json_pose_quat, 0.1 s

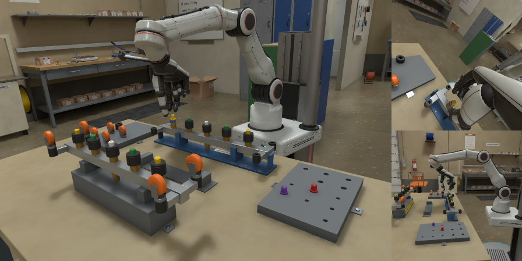R 572 -39 143, -1 1 -100, -82 -58 0, 43, tips 21 34 177, 33 99 178, 9 99 178, -14 57 93, -30 55 85. Base. Camera 1085 815 402, -56 -76 -33, -79 61 -5
{"arm": {"position": [0.572, -0.039, 0.143], "rotation": [0.003, -0.888, 0.459, 0.008], "gripper": 0.043, "thumb": [0.021, 0.034, 0.177], "index": [0.033, 0.099, 0.178], "middle": [0.009, 0.099, 0.178], "ring": [-0.014, 0.057, 0.093], "little": [-0.030, 0.055, 0.085]}, "base": [0.000, 0.000, 0.000]}

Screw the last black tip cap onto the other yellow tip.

{"arm": {"position": [0.590, -0.089, 0.141], "rotation": [-0.002, -0.956, 0.293, 0.004], "gripper": 0.044, "index": [0.034, 0.100, 0.178], "little": [-0.030, 0.056, 0.084]}}
